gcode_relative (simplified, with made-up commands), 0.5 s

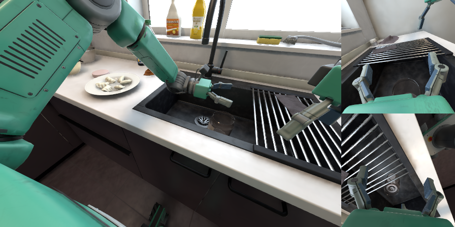R 399 -170 916, 0 0 -100, -67 74 0, 116. L 551 -23 886, 3 -100 -4, -100 -3 1, 116. Base. Head 24 40. Camera 121 34 1107, 70 31 -65, 41 -91 0

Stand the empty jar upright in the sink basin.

T1 G91 G1 X-0.3 Y0.3 Z0.2
T2 G91 G1 X-70.0 Y19.8 Z60.5 A7.9 B0.3 C4.9 S115.8
